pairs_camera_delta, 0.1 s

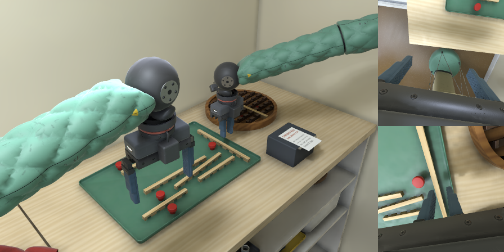R 128 19 1263, 4 84 54, 75 -38 54, 23. L -51 108 708, 4 84 54, 81 -34 48, 110. Camera 769, -4 -84 -54

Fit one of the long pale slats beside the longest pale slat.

R: position x=-3 y=+3 z=+1 | L: position x=+0 y=+0 z=+0 rotation rx=+0.1 ry=+0.0 rz=+0.0
